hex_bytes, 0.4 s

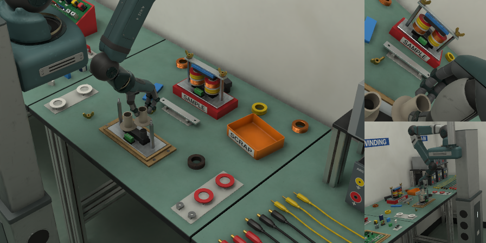R -126 1014 1321, 0 100 0, 81 0 58, 20, tips 16 30 124, 24 66 125, 6 65 125. Base. Camera 1136, 0 62 78, 100 1 0

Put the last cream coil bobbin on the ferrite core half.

77D7BD86380F7F286AF04800800800800800800800800800800800800
